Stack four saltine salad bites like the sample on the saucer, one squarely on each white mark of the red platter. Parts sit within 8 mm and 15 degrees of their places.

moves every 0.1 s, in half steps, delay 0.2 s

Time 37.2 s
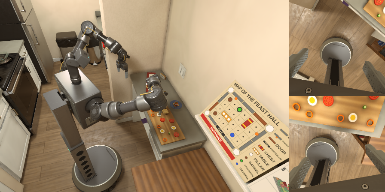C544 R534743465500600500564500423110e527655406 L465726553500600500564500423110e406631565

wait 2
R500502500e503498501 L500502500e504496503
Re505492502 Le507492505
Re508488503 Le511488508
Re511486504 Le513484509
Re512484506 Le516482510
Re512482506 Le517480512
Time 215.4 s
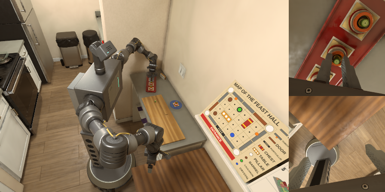C544 R526743361500600500481500402110e483646327 L537795617500600500596500528020e490686619

L500486500
L500474496
L503470474
L505472451
L508478425
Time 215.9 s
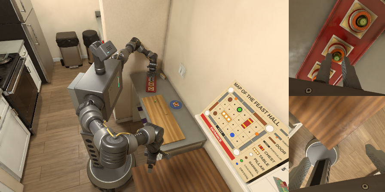C544 R526743361500600500481500402110e483646327 L537792616500600500596500528021e488685619

L509486407
L511494399e540498487
L511498399e551498482
L513498398e558498477
L511500399
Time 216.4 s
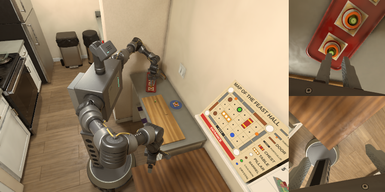C544 R526743361500600500481500402110e483646327 L539788595500600500596500528021e492685618

L511500399500500500500
L510502400
L510502400
L510504400
L510506406e572508443
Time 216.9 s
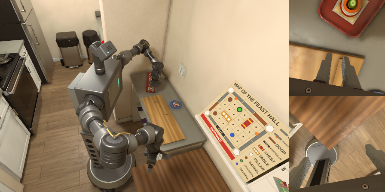C544 R526743361500600500481500402110e483646327 L542788568500600500596500528021e509686610

L509510413e566508444
L506512430e551510453
L504512449e537510462
L502508472
hold
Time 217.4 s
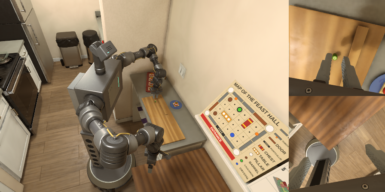C544 R526743361500600500481500402110e483646327 L544790548500600500596500528021e526688596

hold
hold
L501518502
L500534500
L498538501
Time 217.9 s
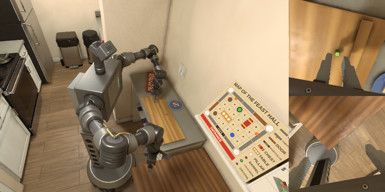C544 R526743361500600500481500402110e483646327 L544791544500600500596500528021e529689593

L499528503
L499518503
L500508500
hold
hold
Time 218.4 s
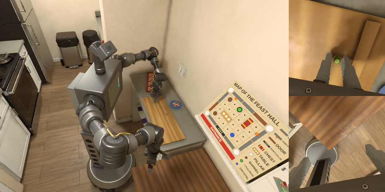C544 R526743361500600500481500402110e483646327 L544799545500600500596500528021e529694592

L500500500500500500493
hold
hold
hold
hold
hold
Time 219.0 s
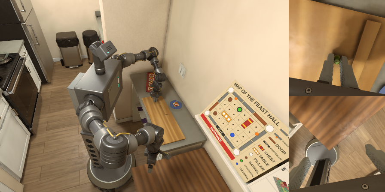C544 R526743361500600500481500402110e483646327 L545799544500600500596500528014e529694592

L499500498500500500497
L499500498500500500496
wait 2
L500488500
L500468500500500500496
L499454516500498500509
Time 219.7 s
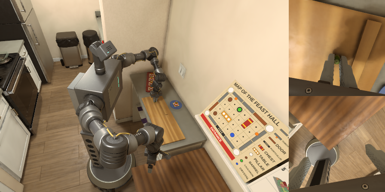C544 R526743361500600500481500402110e483646327 L544799544500600500596500528012e529694592

L498452541500494500500
L495460569500492500500
L494472594500490500500
L496484606500490500496
L496494611500490500509
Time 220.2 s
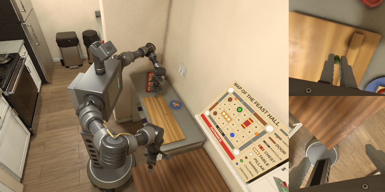C544 R526743361500600500481500402110e483646327 L544788554500600500595500532012e523688599

L495500609500490500500
L495500609500490500500
L495500609502490499500
L495500609502490499500
L495500609500490500500
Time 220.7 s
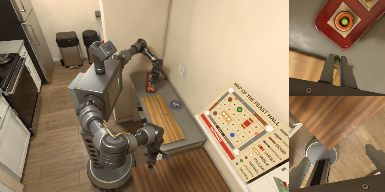C544 R526743361500600500481500402110e483646327 L543787583500600499591500541012e503685613

L495500609500490500496
L494500607502490499509
L492500608502488499500
L494500607500488500500
L495500609500490500500
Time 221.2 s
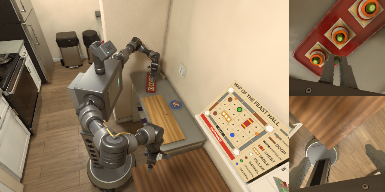C544 R526743361500600500481500402110e483646327 L541787612500600500587500549012e491685618

L497500608502490499500
L497500608503490501500
L495504605503490501500e534506488
L496506597502490499500
L499504585502490499500
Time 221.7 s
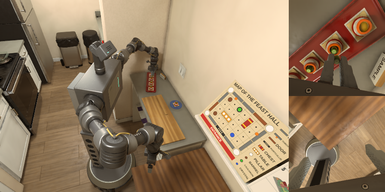C544 R526743361500600500481500402110e483646327 L540787638500600500582500557012e491686618

L496506566500492500500
L498506543500494500500
hold
hold
hold
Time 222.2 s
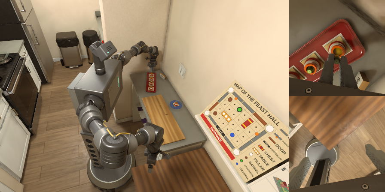C544 R526743361500600500481500402110e483646327 L539789658500600499578500563012e502691613

hold
hold
L498516501
L498530501
L498532501
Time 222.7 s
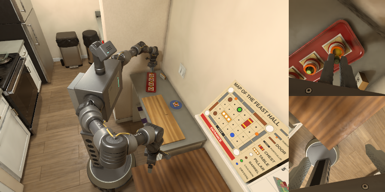C544 R526743361500600500481500402110e483646327 L539789658500600500578500563012e503691613

L500524500
L498514501
L498506501502500499510
L500500500500500500509
L500500500500500500500
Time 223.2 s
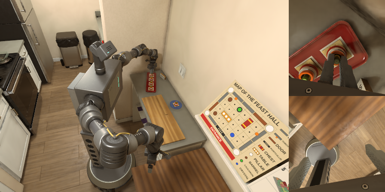C544 R526743361500600500481500402110e483646327 L539795658500600500577500563012e504696611

hold
hold
hold
hold
L497480499
L501462497
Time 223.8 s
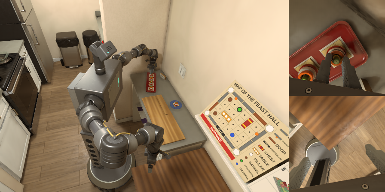C544 R526743361500600500481500402110e483646327 L539796658500600500577500563021e504696611

L506442486
L517432470500500500540
L527428449500500500540
L536428432498500501540
L543434419499500503540
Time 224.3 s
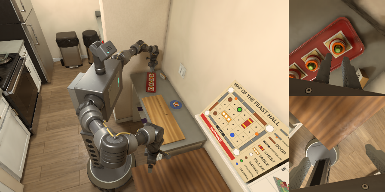C544 R526743361500600500481500402110e483646327 L540785655501600500577499563021e500688614

L549442412501500502540
L549452412
L545460418
L535470434
L525482450
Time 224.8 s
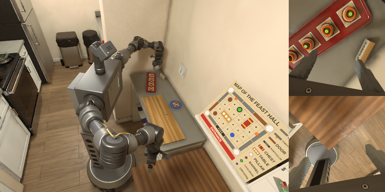C544 R526743361500600500481500402110e483646327 L551769635500600501578499563080e497681616

L514492473
hold
hold
hold
hold
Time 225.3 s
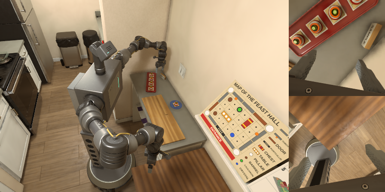C544 R526743361500600500481500402110e483646327 L557764624500600501577500563080e500679615

hold
hold
hold
hold
hold
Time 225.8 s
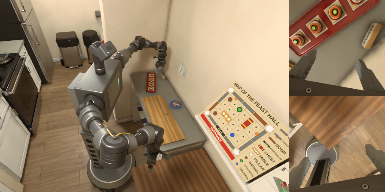C544 R526743361500600500481500402110e483646327 L557764624500600500577500563080e500679615

hold
hold
hold
hold
hold
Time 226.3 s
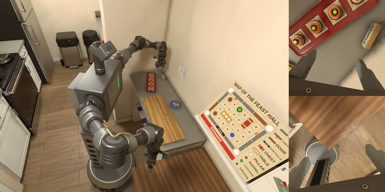C544 R526743361500600500481500402110e483646327 L557764624500600500577500563080e500679615

done
